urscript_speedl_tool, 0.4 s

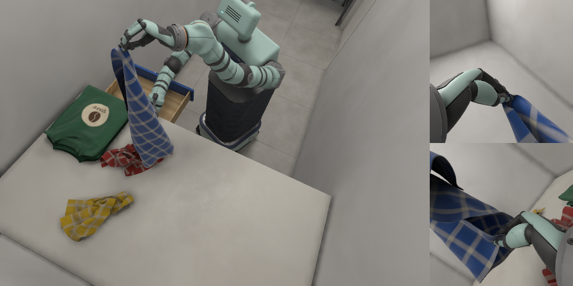R -177 882 475, 54 -25 -81, -83 0 -55, 0, tips 12 35 105, 18 39 104, 4 37 105. L -174 424 459, -81 35 -47, 30 94 18, 0, tips 13 -35 105, 17 -42 105, 4 -40 104. Base. Camera 1898, 9 89 45, 99 -10 0

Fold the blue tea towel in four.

speedl(in_tool([0.018, -0.006, -0.020, 0.09, -0.02, 0.00]), a=5) # right
rq_move(255) # right
set_thumb([0.000, 0.000, 0.000]) # right
set_index([0.000, 0.000, 0.000]) # right
set_middle([0.000, 0.000, 0.000]) # right
speedl(in_tool([-0.010, 0.007, -0.009, -0.05, 0.02, 0.01]), a=5) # left
rq_move(255) # left
set_thumb([0.000, 0.000, 0.000]) # left
set_index([0.000, 0.000, 0.000]) # left
set_middle([0.000, 0.000, 0.000]) # left
set_base([0.000, 0.000, 0.000])
